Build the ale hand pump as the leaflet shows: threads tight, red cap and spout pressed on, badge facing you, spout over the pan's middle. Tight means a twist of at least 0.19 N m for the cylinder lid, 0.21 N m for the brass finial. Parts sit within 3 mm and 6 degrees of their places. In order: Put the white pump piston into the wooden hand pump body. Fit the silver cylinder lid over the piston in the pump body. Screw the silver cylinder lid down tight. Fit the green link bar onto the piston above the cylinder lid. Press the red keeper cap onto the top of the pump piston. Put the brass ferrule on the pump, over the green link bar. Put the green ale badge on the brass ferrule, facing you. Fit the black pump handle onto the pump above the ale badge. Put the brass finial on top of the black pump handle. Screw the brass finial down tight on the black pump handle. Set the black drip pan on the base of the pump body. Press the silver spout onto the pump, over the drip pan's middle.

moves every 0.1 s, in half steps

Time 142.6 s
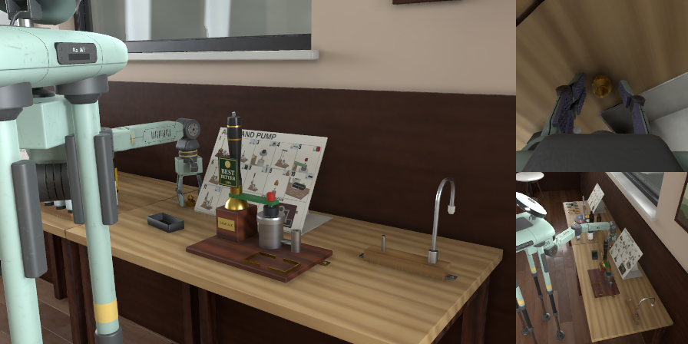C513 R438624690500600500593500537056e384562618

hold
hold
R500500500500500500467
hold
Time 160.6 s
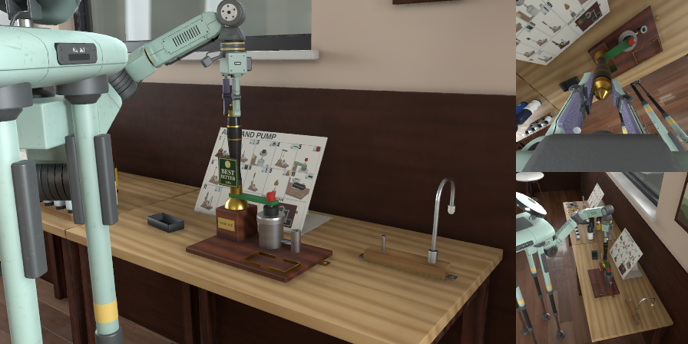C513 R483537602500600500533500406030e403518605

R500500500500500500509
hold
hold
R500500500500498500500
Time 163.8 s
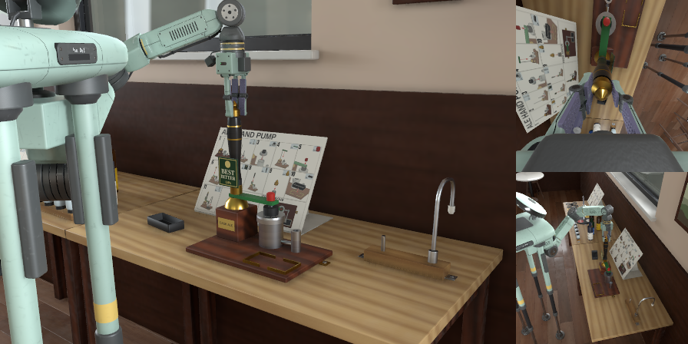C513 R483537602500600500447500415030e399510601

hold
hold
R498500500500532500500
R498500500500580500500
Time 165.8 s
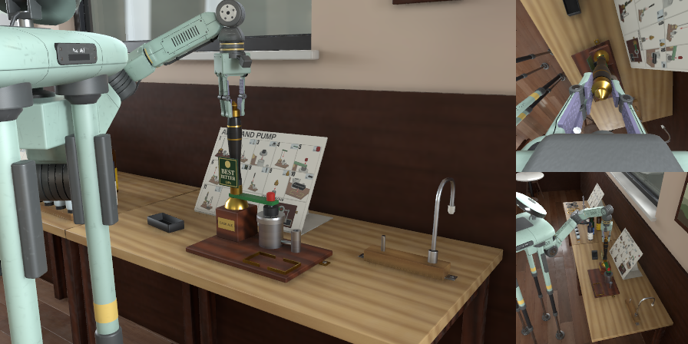C513 R483537603500600500591499541030e402517605

R500500496500624500500e502500500
R500500496498624502500e502500500
R500500496498622502500e502500500
R498500496500622502500e502500500
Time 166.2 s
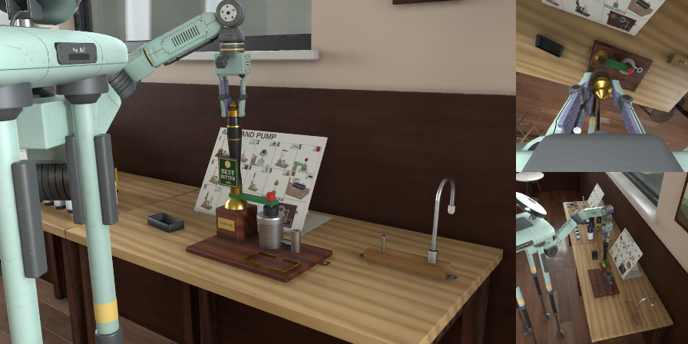C513 R483537603501600500589499454030e402518605

R498500496500624502500e502500500
R498500496500622502500e502498498
R498500496500592502500e502498498
R498500498500544502500
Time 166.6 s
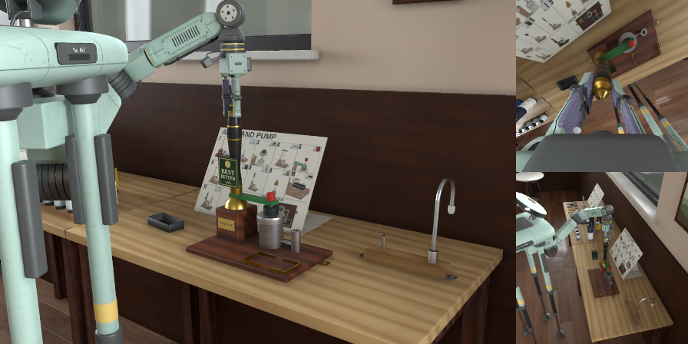C513 R483537602501600500534499406030e402518605

hold
hold
R498500498500498502510
R498500498500498502509
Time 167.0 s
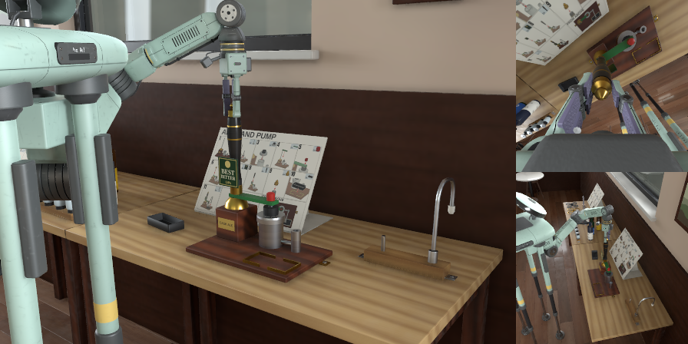C513 R483537602500600499533499406033e403518606

hold
R500500500500500500500
hold
R500500500500472500500
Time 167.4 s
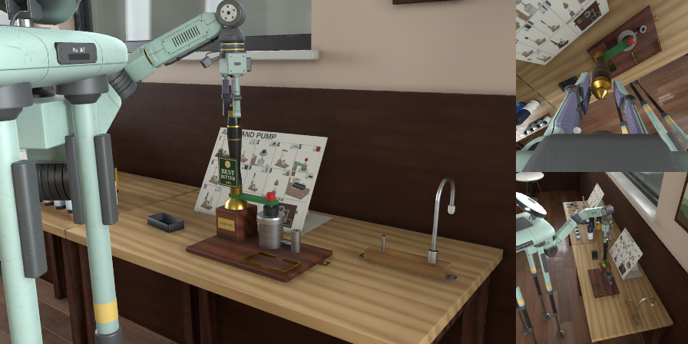C513 R483537602500600499535499406039e403518605

R500500500500426500500
R500500500500396500500
R500500500500386500500e485472483
R500500500500386500500e491480487
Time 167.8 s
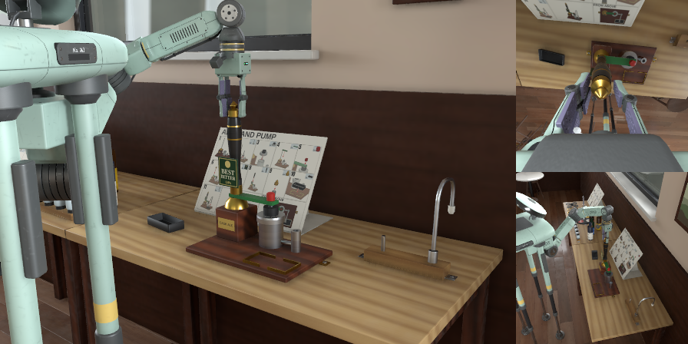C513 R483537602500600500589500454039e400513603

R500500500500388500500e498498498
R500500500500386500500e500500500
R500500500500386500500e500502502
R500498500500388500500e500500502
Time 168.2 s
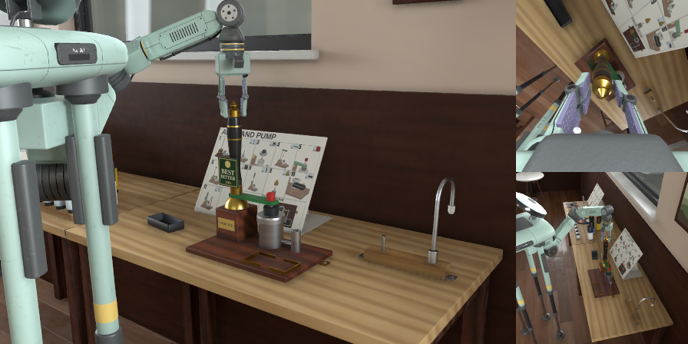C513 R483537602500600500594500535039e400512602

R500500500500388500500e498498498
R500500500500388500500e500502500
R500500500500388500500e498494496
R500500500500386500500e495488494
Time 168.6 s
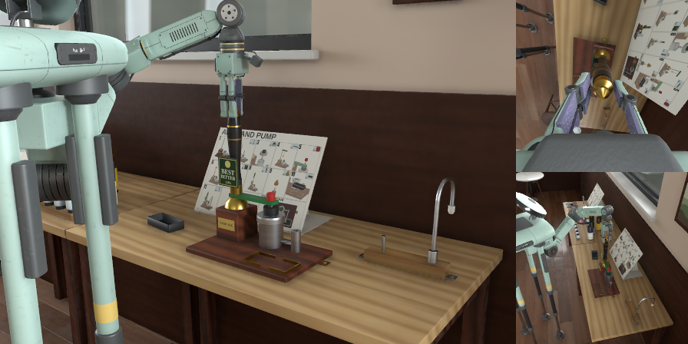C513 R483537602500600500538500593039e400511602

R500500500500386500500e497492494
R500500500500388500500e500498498
R500500500500388500500e500500500
R500500500500388500500e500500500
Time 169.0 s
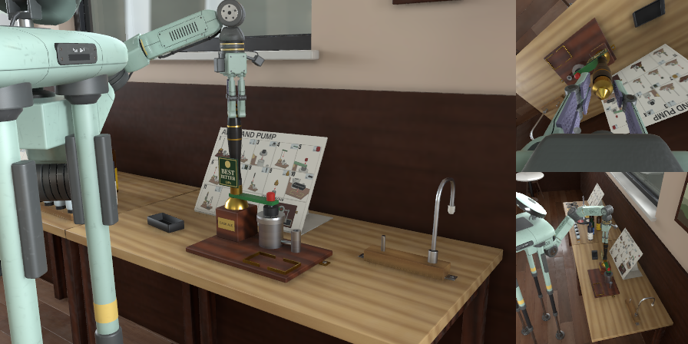C513 R483537602500600500457500590039e399510601

R500500500500388500500e500500500
R500500500500386500500e500500500
R500500500500388500500e500500500
R500500500500388500500e500500500
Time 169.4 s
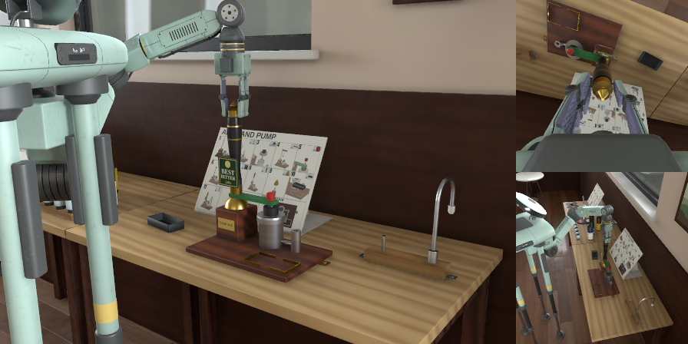C513 R483537602500600500404500529039e399510601

R500500500500388500500e500500500
R500500500500388500500e500500500
R500500500500386500500e500502500
R500500500500386500500e500502500
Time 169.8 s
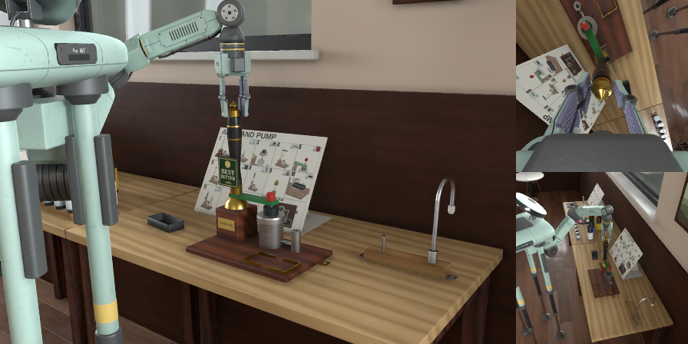C513 R483537602500600500414500450039e399510601

R500500500500388500482e500500502
R500500500500414500500e500500502
R500500500500460500500
hold
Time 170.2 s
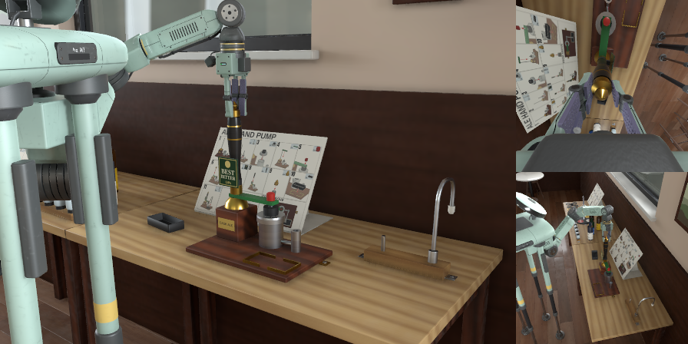C513 R483537602500600500448500415031e399510601

hold
hold
hold
R500500500500530500500
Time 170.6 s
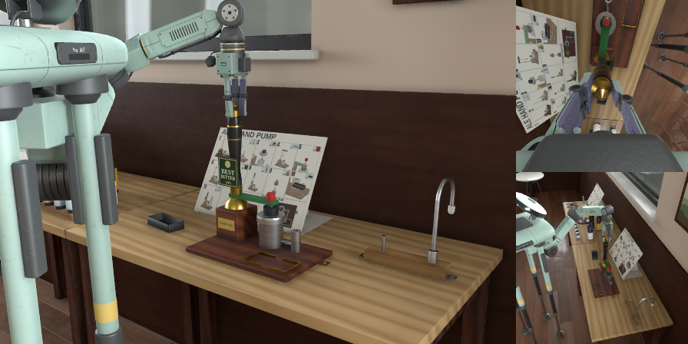C513 R483537602500600500445500416030e399510601

R498500500500580500500
R500500500500612500500
R500500500500622500500
R500500500500622500500e511524513
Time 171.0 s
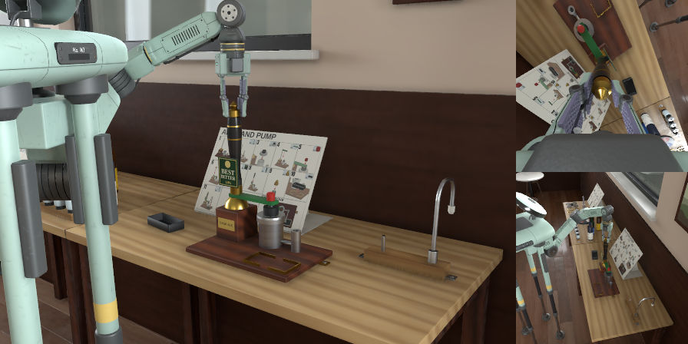C513 R482537602500600500402500481030e402516605

R500500500500622500500e504510504
R500500500500622500500e500502500
R502500500500622500500e500500500
R502500500500620500500e500500500
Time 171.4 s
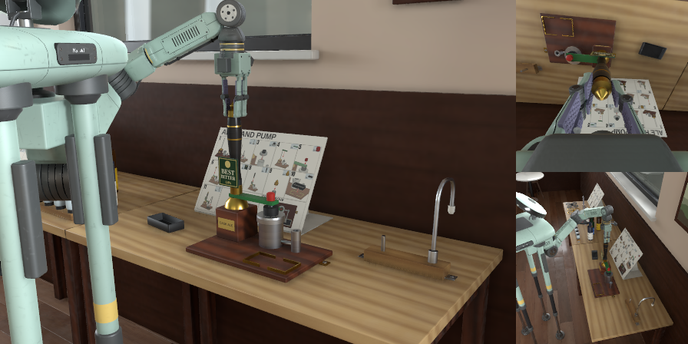C513 R482537602500600501424499565030e403517605

R502500498498622500500e500502502
R502500498498622500500e500502502
R502500498498624500500e500502500
R502500498498622500500e500502500
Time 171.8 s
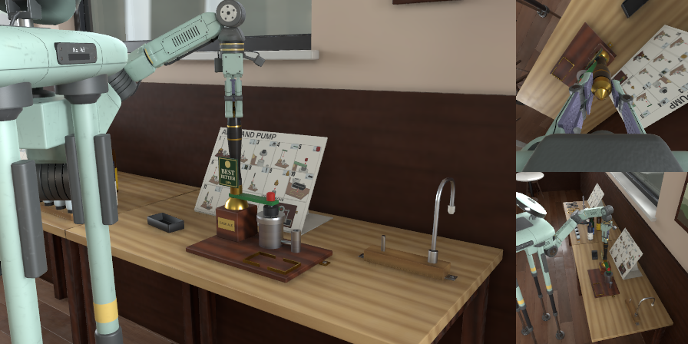C513 R482537603500600501503499600030e403518605

R502500496498622500500e500502500
R502500496498624500500e500502502
R502500496498624500500e500502500
R500500496498622500500e500500500
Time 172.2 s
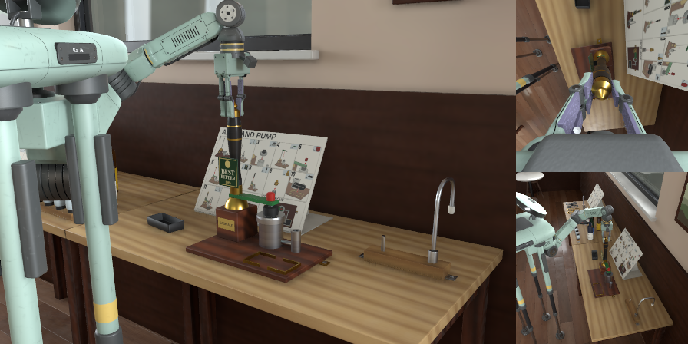C513 R482537603500600501580499560030e402518606

R500500496498622500500e500502500
R500500496498622502500e502500500
R500500496500624502500e502500500
R500500496500624502500e502500500
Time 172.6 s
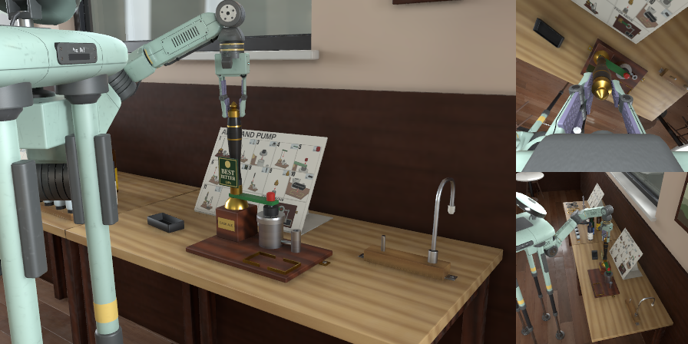C513 R483537603501600500597499475030e402518606

R498500496500622502500e502500498
R498500496500622502500e502498498
R498500496500620502500e502498498
R498500498500592502500e502498500
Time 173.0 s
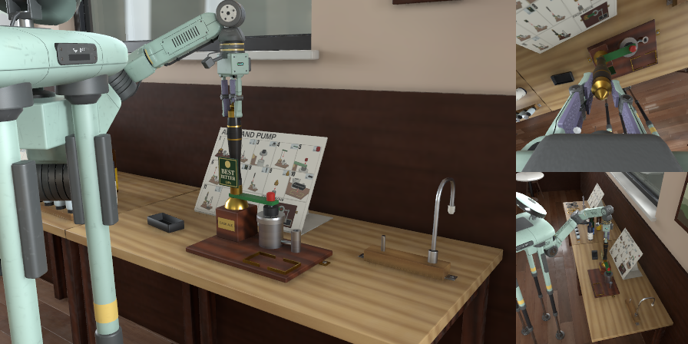C513 R483537602501600499543499410030e402518606

R498500498500544502500
hold
hold
R498500498502500502510
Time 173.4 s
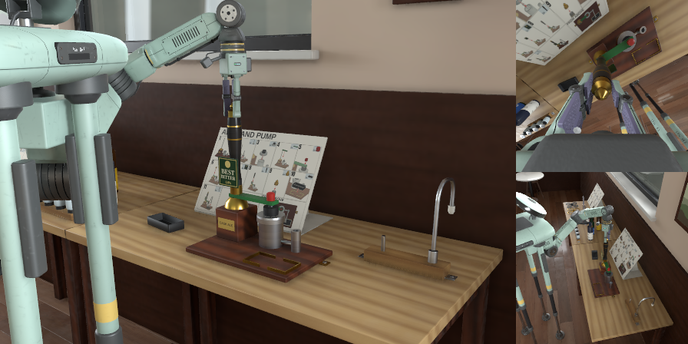C513 R483537602500600499533499406030e403518606

R498500498502500502509
hold
hold
R500500500500488500500
